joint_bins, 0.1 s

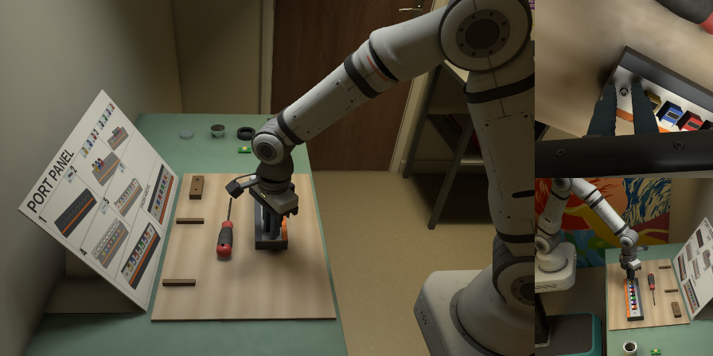R joints 28 23 115 0 42 -60, 469 -217 59, -1 0 -100, 53 -85 -1, 14. Torso joints 461. Base. Camera 529 409 674, -6 -80 -60, -100 5 3

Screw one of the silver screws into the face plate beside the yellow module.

128 128 128 128 128 114 33 128 128 128 128
